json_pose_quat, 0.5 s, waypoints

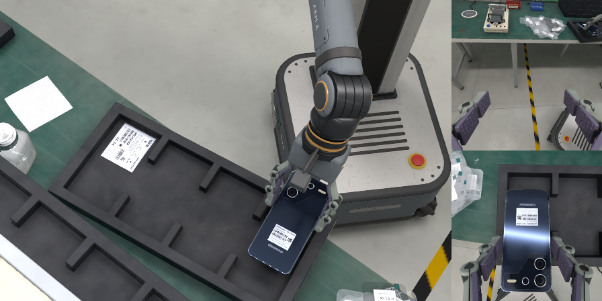R 482 -320 826, 32 -25 -91, -61 -79 0, 75. L 470 299 974, 48 -64 -60, -75 -66 9, 106. Camera 912 -503 1859, -47 7 -88, 13 99 1
{"right": {"position": [0.482, -0.320, 0.826], "rotation": [0.067, 0.926, -0.315, 0.197], "gripper": 0.075}, "left": {"position": [0.470, 0.299, 0.974], "rotation": [0.221, 0.823, -0.351, 0.388], "gripper": 0.106}}

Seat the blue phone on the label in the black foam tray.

{"right": {"position": [0.383, -0.493, 0.835], "rotation": [0.085, 0.912, -0.310, 0.253], "gripper": 0.068}, "left": {"position": [0.470, 0.298, 0.974]}}
